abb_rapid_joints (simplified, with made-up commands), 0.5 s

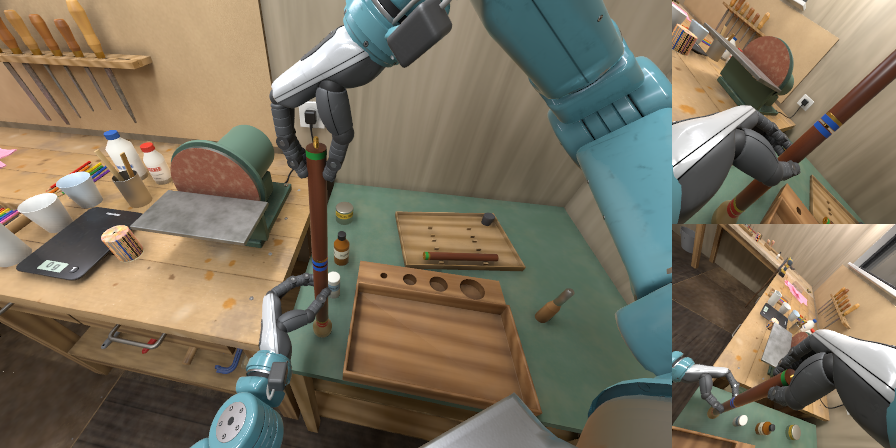R joints 101 43 -55 122 91 -91 37, 393 -108 432, 0 1 -100, 73 69 1, 15, tips 14 28 124, 22 57 125, 4 59 125. L joints 16 17 -65 114 -50 -39 151, 395 -101 185, 34 -94 -8, -94 -34 0, 19, tips 14 -28 124, 20 -61 126, 4 -62 125. Torso joints 341. Base. Head -22 44. Camera 132 -31 601, 67 -27 -69, -38 -93 0
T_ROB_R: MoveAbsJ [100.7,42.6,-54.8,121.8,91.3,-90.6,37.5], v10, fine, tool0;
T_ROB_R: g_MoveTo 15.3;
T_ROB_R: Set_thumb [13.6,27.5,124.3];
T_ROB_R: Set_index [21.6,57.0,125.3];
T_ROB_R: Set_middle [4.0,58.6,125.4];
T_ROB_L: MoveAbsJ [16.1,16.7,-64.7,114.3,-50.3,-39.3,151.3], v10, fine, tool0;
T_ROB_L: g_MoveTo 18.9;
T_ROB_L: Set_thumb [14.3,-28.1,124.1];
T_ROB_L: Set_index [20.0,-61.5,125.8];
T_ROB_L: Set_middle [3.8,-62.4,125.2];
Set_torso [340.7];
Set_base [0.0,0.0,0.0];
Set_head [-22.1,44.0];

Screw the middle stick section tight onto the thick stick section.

T_ROB_R: MoveAbsJ [127.1,31.9,-82.5,122.2,89.5,-104.7,102.9], v300, fine, tool0;
T_ROB_R: g_MoveTo 0.3;
T_ROB_R: Set_thumb [18.7,50.0,117.4];
T_ROB_R: Set_index [20.5,44.2,120.5];
T_ROB_R: Set_middle [4.4,51.9,122.4];
T_ROB_L: MoveAbsJ [16.0,16.7,-64.6,113.8,-50.7,-39.1,151.4], v10, fine, tool0;
T_ROB_L: g_MoveTo 4.2;
T_ROB_L: Set_thumb [13.7,-66.5,106.2];
T_ROB_L: Set_index [19.5,-32.3,111.6];
T_ROB_L: Set_middle [4.9,-49.4,118.9];
Set_base [0.0,0.2,0.0];
